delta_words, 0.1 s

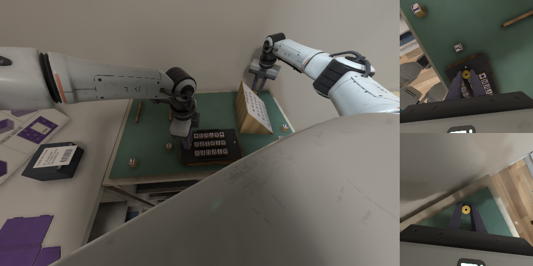R 318 486 627, 9 99 13, 84 0 -55, 23. L -45 448 267, 0 100 0, 19 0 98, 25. Base. Head -28 55. Camera 512, 0 82 57, 100 0 0

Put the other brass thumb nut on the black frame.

R up 2 close 8 L right 0 close 10 B500500500 E501500
